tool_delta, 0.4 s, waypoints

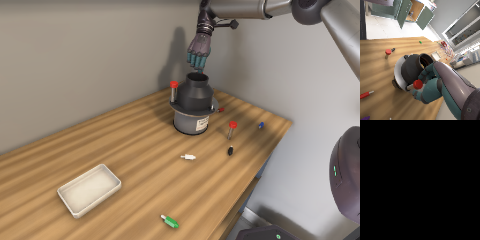R 103 288 725, 0 100 0, -26 0 -97, 20, tips 15 22 124, 15 72 125, 6 43 74, -10 40 66, -21 39 60. Base. Camera 483, 5 58 81, 100 -8 0

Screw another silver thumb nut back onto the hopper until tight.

R499500501500500501485t500511500i500489500m500500500r500500500l500500500 B500500500
